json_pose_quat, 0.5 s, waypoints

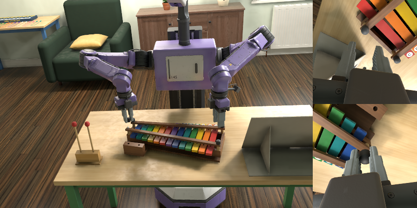R 439 -270 158, 2 1 -100, 51 -86 0, 19. L 545 150 201, 0 0 -100, -93 -36 0, 32. Base. Camera 1673 52 913, -87 -13 -48, -10 99 -8
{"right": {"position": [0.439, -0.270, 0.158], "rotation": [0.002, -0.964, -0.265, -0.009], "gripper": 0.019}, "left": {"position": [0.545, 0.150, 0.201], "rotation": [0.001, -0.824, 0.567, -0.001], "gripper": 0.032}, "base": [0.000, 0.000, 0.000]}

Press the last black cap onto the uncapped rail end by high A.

{"right": {"position": [0.416, -0.282, 0.128], "rotation": [0.003, -0.964, -0.265, -0.001], "gripper": 0.000}, "left": {"rotation": [0.003, -0.824, 0.566, -0.002]}, "base": [0.000, 0.000, 0.001]}
